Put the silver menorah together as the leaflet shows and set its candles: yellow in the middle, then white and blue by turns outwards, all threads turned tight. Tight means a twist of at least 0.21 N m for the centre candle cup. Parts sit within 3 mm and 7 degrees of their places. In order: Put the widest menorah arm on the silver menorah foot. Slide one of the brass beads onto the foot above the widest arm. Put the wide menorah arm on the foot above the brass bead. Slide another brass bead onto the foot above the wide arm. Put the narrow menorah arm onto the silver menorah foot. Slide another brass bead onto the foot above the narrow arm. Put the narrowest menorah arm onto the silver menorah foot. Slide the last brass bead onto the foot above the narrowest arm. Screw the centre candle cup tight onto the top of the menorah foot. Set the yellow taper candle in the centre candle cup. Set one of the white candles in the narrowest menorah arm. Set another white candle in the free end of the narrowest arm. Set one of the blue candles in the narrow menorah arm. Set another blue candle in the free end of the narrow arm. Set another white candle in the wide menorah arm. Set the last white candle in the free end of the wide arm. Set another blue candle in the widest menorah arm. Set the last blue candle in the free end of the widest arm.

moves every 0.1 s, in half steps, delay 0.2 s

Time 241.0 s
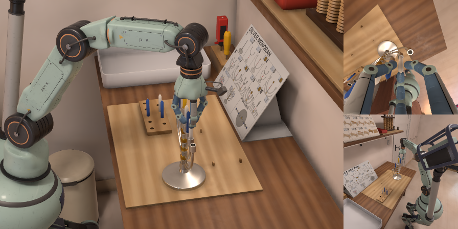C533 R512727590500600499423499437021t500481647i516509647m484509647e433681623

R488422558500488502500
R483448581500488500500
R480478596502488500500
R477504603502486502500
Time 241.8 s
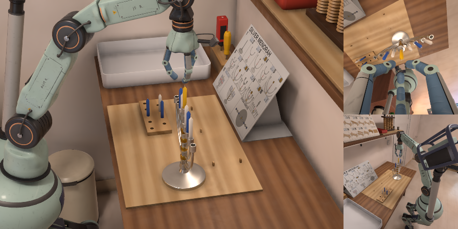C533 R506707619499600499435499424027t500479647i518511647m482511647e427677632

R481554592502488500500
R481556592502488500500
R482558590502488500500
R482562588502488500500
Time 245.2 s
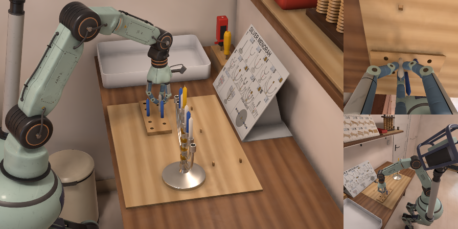C533 R488784709500600500474499403010t500487647i511506647m489507648e429682659

Rt500508495i489494493m512493492
Rt500511494i486491491m516491490
Ri487492492m515492491
hold
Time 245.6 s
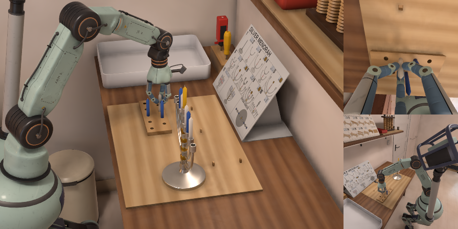C533 R488784709500600500474499403007t500488646i510506647m490505647e429682659

Rt500510495
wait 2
R500480500
R500458500
R502440498500496500500
R503428493500494500500
R504414483500490500500
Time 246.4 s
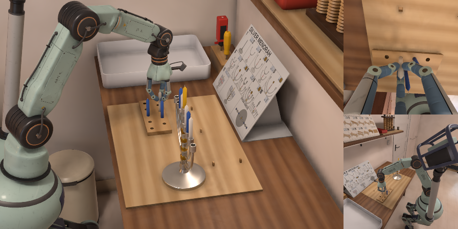C533 R488780709500600500474499403007t500489646i510506646m490505647e428681659

R506404472500488500500
R509406457498488500500
R515412446498488500500
R517420435500486500500
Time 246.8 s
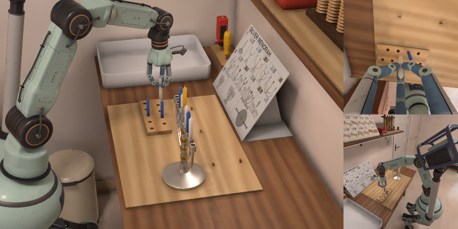C533 R489762706500600500481500402007t500489646i510506646m490505647e423677654

R519424426500486500500
R520432420498488502500
R521440418498488500500
R522446413498488500500
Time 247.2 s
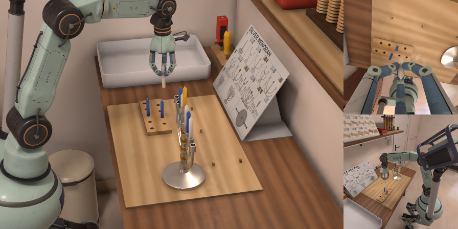C533 R492746694500600500490500401007t500489646i510506646m490505647e418674647

R524450409498486500500i488491492m515493491
R525454407500486500500
R525458405500488500500
R522462403498488500500
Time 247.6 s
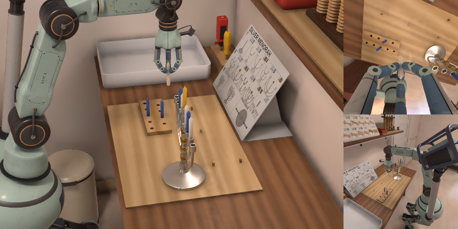C533 R497731673499600500501500400007t500489646i510506646m490505647e416673643

R523468405498488500500
R524478411498488500500
R522490422498490500500
R513508448498494500500
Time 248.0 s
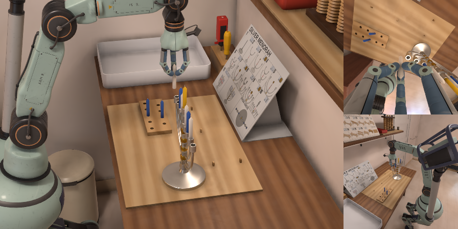C533 R502723652499600500510500400007t500489646i510505646m490506647e417673640

R505520476498496498500
R501516494
hold
hold
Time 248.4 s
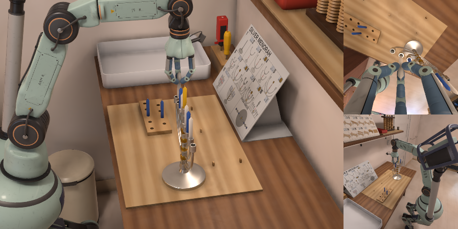C533 R505724640499600500515500401007t500489646i510505646m490506647e419674638

hold
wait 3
R500502500
R500508498502500500500
R500510498
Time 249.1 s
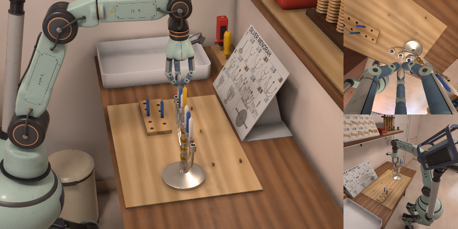C533 R505724640499600499516499401007t500489646i510505646m490506647e419673638

R500512498
R500512500
R500512500
R500510500
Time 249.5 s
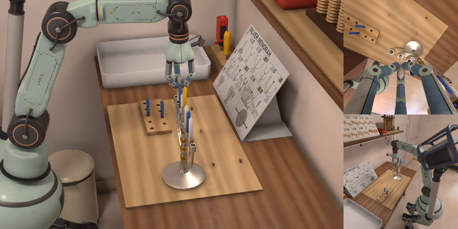C533 R505727640500600500516500401007t500489646i510505646m490506647e419673638

R500510500
R500512500
R500512500
R500512500
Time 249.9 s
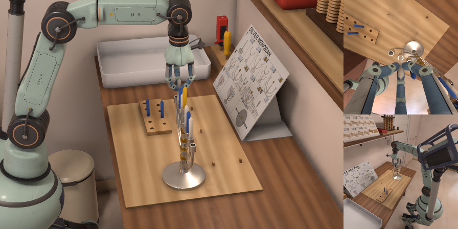C533 R505729640500600500516500401007t500489646i510505646m490506647e418673638

R500510500
R500510500
hold
hold
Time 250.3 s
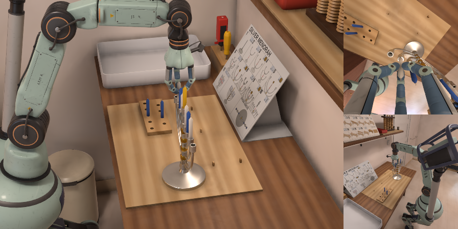C533 R505731640500600500516500401007t500489646i510505646m490506647e418673638

Ri488492492m513493492
Rt500505498i494496497m506497497
Rt500499500i501500500m500501500
Rt500498500i502501500m498501500
Rt500496500i504502500m497502500
Rt500495500i504503500m495503500
hold
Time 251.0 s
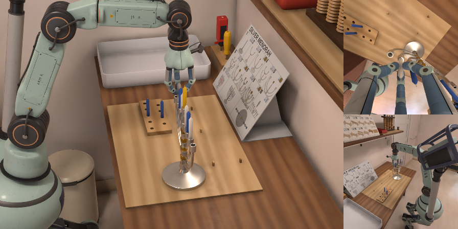C533 R505732640500600500516500401010t500487647i512506647m489506647e418673638

hold
hold
hold
hold
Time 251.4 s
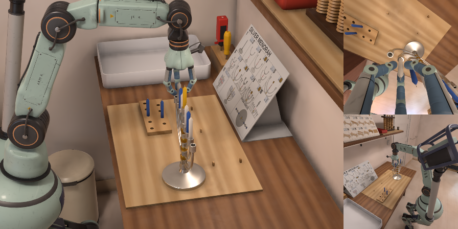C533 R505732640500600500516500401020t500482647i515509647m484509647e418673638

hold
hold
hold
R500476500
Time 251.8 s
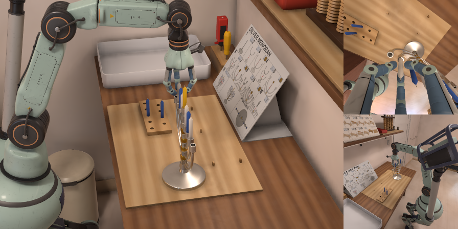C533 R505732640500600500516500401020t500482647i515509647m484509647e418673638

R498452502t500497500i503502500m498501500
R495446515
R493456532
R486488558
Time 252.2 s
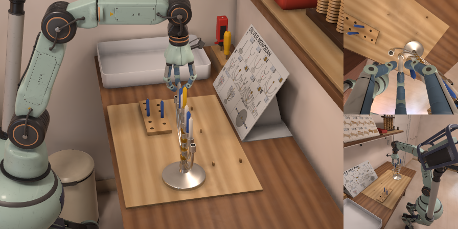C533 R505727640500600500516500401022t500481647i516509647m484510647e418673638

R480522578
R478550587500506502500
R478564587500514500500
R479570582500520500500
